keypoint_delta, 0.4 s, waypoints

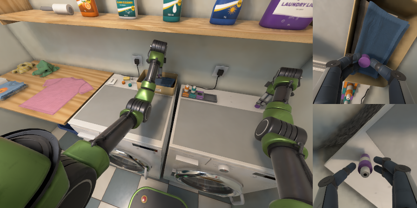R 686 531 520, 0 100 -1, -77 0 -64, 41, tips 0 -30 146, 12 29 147, -12 28 147. L 20 456 712, 0 100 6, 6 -6 100, 16, tips 0 18 145, 12 -16 146, -12 -15 146. Base. Camera 583, 0 73 69, 100 0 0

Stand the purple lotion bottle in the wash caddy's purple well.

R500502500495501498504501505t500505500i500494500m500495500 L500500500499501485500499515t500481493i500520491m500516493 B500500500
